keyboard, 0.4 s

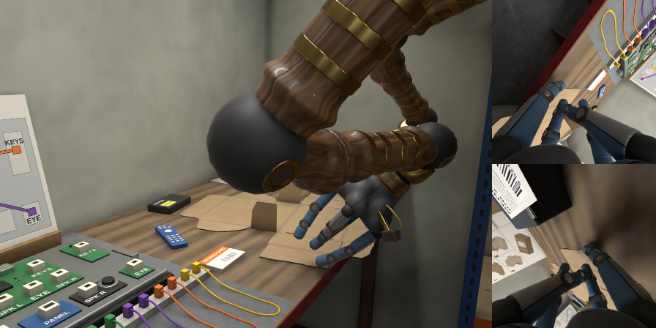R 347 351 1323, -64 73 23, -13 20 -97, 0, tips 0 29 159, 32 6 189, -1 38 190, -32 4 190. L 140 335 781, -65 73 20, -48 -20 -85, 0, tips 0 -25 162, 32 -6 189, -1 -34 190, -32 -4 189. Base. Camera 401, 0 22 98, 100 -1 0

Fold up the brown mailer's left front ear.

R> a2 f1
